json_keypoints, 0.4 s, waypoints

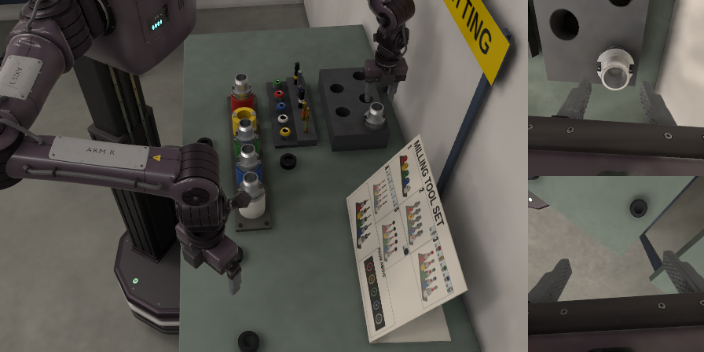R 453 -359 311, -1 0 -100, 98 -20 -1, 110. L 523 405 176, 0 0 -100, 84 54 0, 57. Base. Camera 778 -721 1174, -31 55 -78, 87 49 -1
{"right": {"points": [454.3, -358.3, 431.0, 389.6, -345.4, 311.5, 516.9, -371.6, 310.5]}, "left": {"points": [522.7, 404.4, 296.3, 555.5, 425.6, 176.4, 490.5, 383.7, 176.2]}, "base": [0.0, 0.0, 0.000]}

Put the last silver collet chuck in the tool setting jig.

{"right": {"points": [454.5, -358.3, 430.8, 389.8, -345.4, 311.4, 517.1, -371.6, 310.3]}, "left": {"points": [523.3, 402.7, 234.6, 556.3, 423.8, 114.7, 491.2, 381.9, 114.4]}, "base": [0.1, 0.0, 0.000]}
